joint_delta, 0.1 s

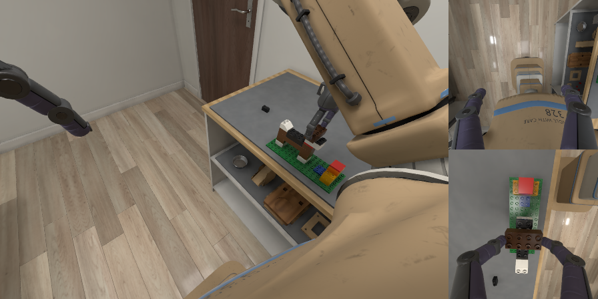R joints 125 0 96 123 66 23 51, 238 -512 147, 0 -1 -100, -3 100 -1, 56, tips 0 -36 145, 0 37 146. L joints 170 -6 -120 83 -61 81 -90, 279 51 399, 0 0 -100, 0 -100 0, 126, tips 0 75 146, 0 -74 147. Torso joints 444. Base. Head -38 48. Camera 88 -51 511, 53 -41 -74, -62 -79 0

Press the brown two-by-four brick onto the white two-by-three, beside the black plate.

R498501501501499497498486t500536487i500449477 B500500500
